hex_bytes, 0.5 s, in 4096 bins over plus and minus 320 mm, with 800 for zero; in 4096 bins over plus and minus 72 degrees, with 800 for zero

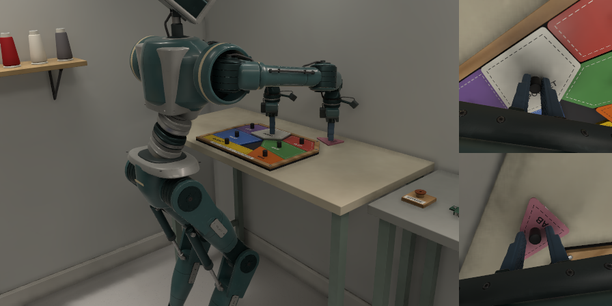R 375 552 1641, 0 100 1, -14 1 -99, 32. L 152 537 1702, 0 100 0, -13 0 -99, 17. Base. Camera 575, -1 35 94, 100 4 0

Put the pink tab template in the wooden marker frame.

7FF7FF80A800800800E847FE80082F800800800E61800800800
